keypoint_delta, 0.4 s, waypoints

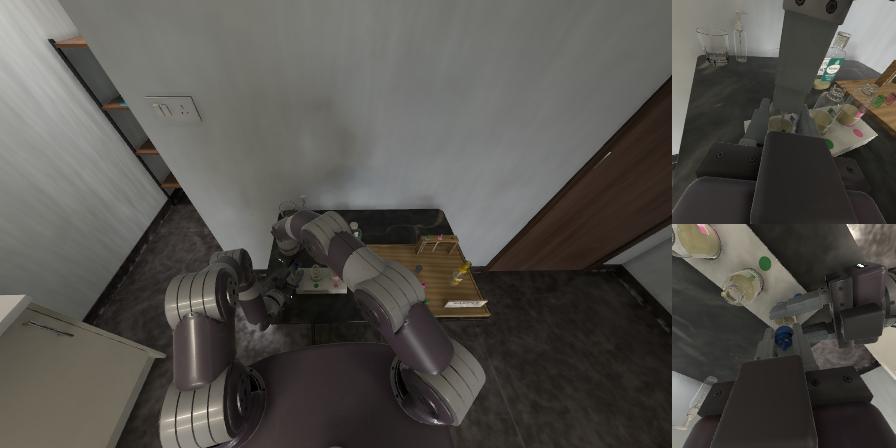R -158 759 447, 0 100 1, -57 1 -82, 25. L -159 800 448, 41 18 89, 91 -1 -41, 39. Base. Head -6 49. Camera 892, 0 75 66, 100 0 0

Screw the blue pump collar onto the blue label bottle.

R499500500505500509494500492 L502499500464502517534501485 B500500500 E503499
